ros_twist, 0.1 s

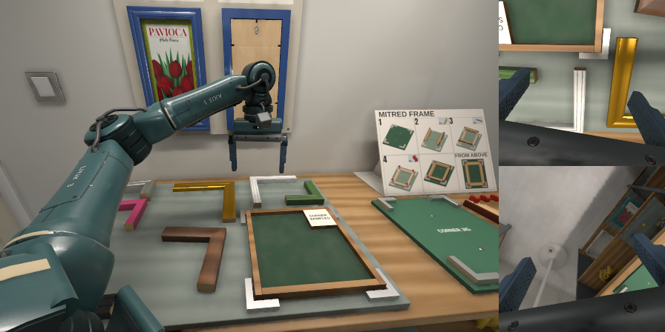R 323 -355 337, 0 0 -100, 0 100 0, 110. L 482 321 160, 0 -2 -100, -50 87 -2, 110. Base. Head 37 24. Camera 103 56 367, 73 56 -40, 61 -79 0

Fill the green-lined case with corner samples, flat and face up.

right_twist: {linear: {x: 0.000, y: 0.000, z: 0.000}, angular: {x: 0.00, y: 0.00, z: 0.00}}
right_gripper: {position: 0.110}
left_twist: {linear: {x: -0.014, y: 0.068, z: -0.030}, angular: {x: 0.07, y: 0.04, z: 0.08}}
left_gripper: {position: 0.110}
cmd_vel: {linear: {x: 0.000, y: 0.000}, angular: {z: 0.00}}
head: {pan: 0.00, tilt: 0.00}
